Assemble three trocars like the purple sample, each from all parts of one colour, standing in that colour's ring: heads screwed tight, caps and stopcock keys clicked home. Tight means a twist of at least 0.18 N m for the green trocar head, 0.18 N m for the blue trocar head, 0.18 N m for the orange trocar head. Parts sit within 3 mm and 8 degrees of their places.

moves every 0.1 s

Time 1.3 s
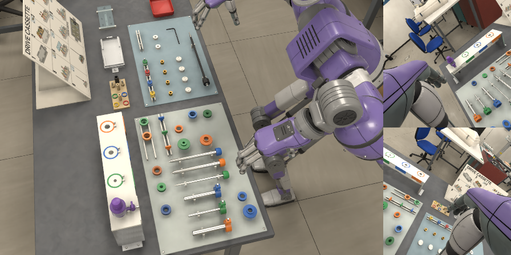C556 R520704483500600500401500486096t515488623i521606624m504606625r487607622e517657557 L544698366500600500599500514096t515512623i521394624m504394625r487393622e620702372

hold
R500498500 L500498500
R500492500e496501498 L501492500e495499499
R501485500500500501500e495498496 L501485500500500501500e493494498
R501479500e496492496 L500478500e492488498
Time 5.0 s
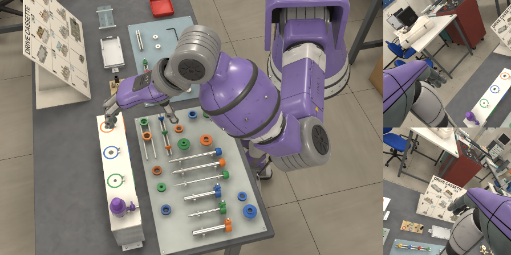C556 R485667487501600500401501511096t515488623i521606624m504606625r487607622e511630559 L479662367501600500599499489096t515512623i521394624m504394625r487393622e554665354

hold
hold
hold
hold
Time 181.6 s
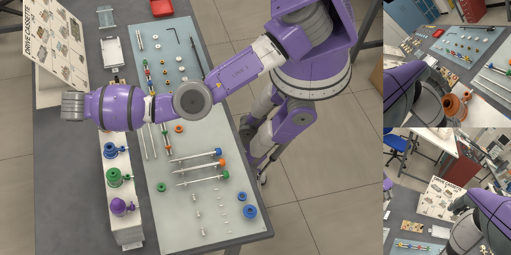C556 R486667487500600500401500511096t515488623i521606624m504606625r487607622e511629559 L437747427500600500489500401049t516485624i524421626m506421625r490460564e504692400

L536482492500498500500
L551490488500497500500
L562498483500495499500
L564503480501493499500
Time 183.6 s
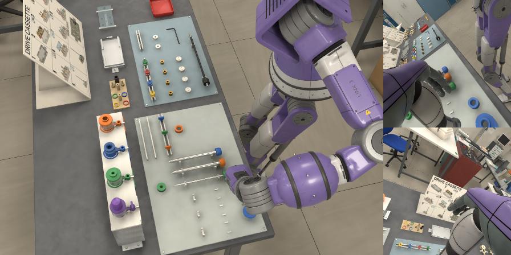C556 R486667487500600500401500511096t515488623i521606624m504606625r487607622e511630559 L538761373499600500524500403049t516485624i524421626m506421625r490460566e605690371

L526538484e503507506
L511533494
L502519499
hold
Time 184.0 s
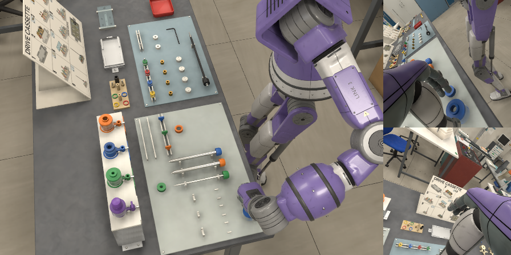C556 R486667487500600500401500511096t515488623i521606624m504606625r487607622e511630559 L545774369500600500524500403049t516485624i524421626m506421625r490460566e605693373

hold
hold
hold
L500502500
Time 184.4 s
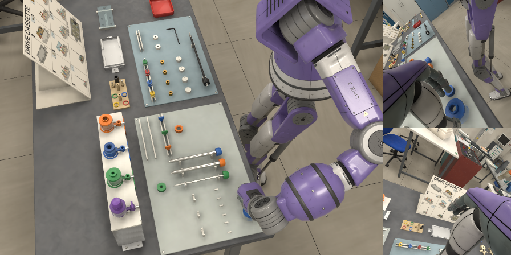C556 R486667487500600500401500511096t515488623i521606624m504606625r487607622e511630559 L545774369500600500524500403049t516485624i524421626m506421625r490460566e605693373

L500507500
L499513500
L499516500
L499514500
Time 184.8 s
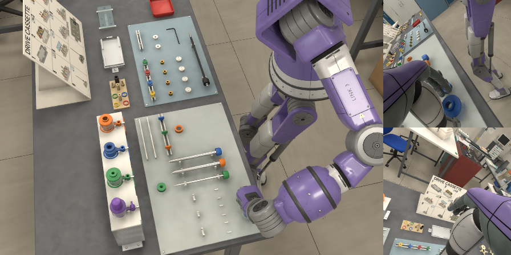C556 R486667487500600500401500511096t515488623i521606624m504606625r487607622e511630559 L544779369500600500523500403049t516485624i524421626m506421625r490460566e603696373

L500509500
hold
hold
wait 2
Lt499495500i500505500m500505500
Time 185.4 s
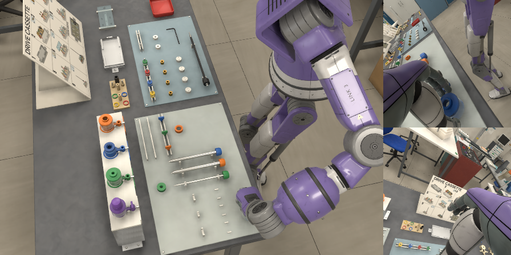C556 R486667487500600500401500511096t515488623i521606624m504606625r487607622e511630559 L544780369500600500524500403048t516485624i524421626m506421625r490460566e602697374

hold
Lt500495500i500506500m500505500
Lt500496500i500506500m500505500
Lt500496500i500506500m500505500
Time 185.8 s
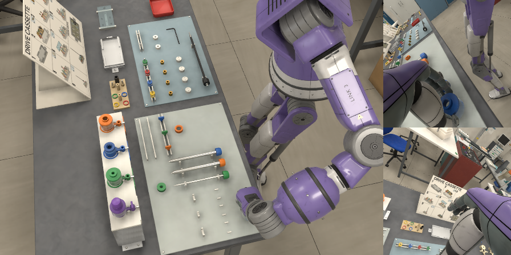C556 R486667487500600500401500511096t515488623i521606624m504606625r487607622e511630559 L544780369500600500524500403037t515480624i524428626m506428625r490460566e602697374

Lt500501500i500501500m500505500
Lt500496499i500503499m500502499
Lt501486497i499507498m500504498r500499498
Lt502479495i499510498m500507497r500500497
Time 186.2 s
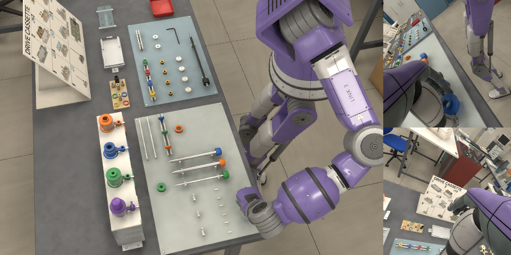C556 R486667487500600500401500511096t515488623i521606624m504606625r487607622e511630559 L544780369500600500524500403034t515479624i524430625m506430625r490460565e602697374

hold
L500495500t502480496i499511498m499509498r500500497
L500486500m499509497r500500497
L496473501500499500500i498511497
